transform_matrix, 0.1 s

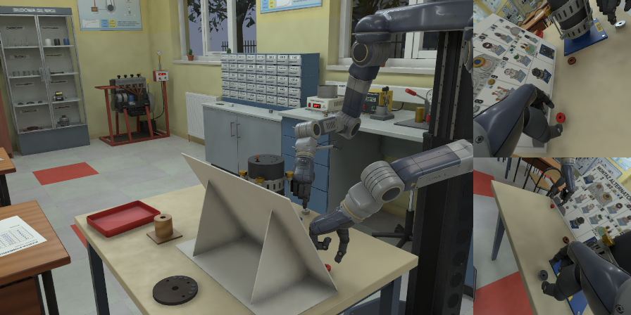R 415 -105 865, 0 0 -100, 68 73 0, 23, tips 15 21 124, 15 73 125, 6 44 74, -10 40 66, -21 39 59. L 568 197 869, -1 0 -100, -60 80 0, 22, tips 15 -21 124, 15 -72 126, 6 -44 74, -10 -40 66, -21 -39 59. Base. Camera 1110 864 1360, -41 -87 -28, -90 43 -3
right matrix: -0.729 0.684 0.004 0.415 0.684 0.729 0.000 -0.105 -0.003 0.003 -1.000 0.865; gripper: 0.023; thumb: 0.015 0.021 0.124; index: 0.015 0.073 0.125; middle: 0.006 0.044 0.074; ring: -0.010 0.040 0.066; little: -0.021 0.039 0.059
left matrix: -0.797 -0.604 -0.007 0.568 -0.604 0.797 -0.004 0.197 0.008 0.001 -1.000 0.869; gripper: 0.022; thumb: 0.015 -0.021 0.124; index: 0.015 -0.072 0.126; middle: 0.006 -0.044 0.074; ring: -0.010 -0.040 0.066; little: -0.021 -0.039 0.059
base: 0.000 0.000 0.000

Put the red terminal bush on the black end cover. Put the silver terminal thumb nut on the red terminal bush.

right matrix: -0.735 0.678 0.003 0.415 0.678 0.735 0.000 -0.105 -0.002 0.002 -1.000 0.852; index: 0.015 0.074 0.125; middle: 0.006 0.044 0.075; ring: -0.010 0.040 0.067
left matrix: -0.797 -0.604 -0.005 0.570 -0.604 0.797 0.003 0.198 0.002 0.005 -1.000 0.856; gripper: 0.023; thumb: 0.015 -0.021 0.125; index: 0.015 -0.073 0.126
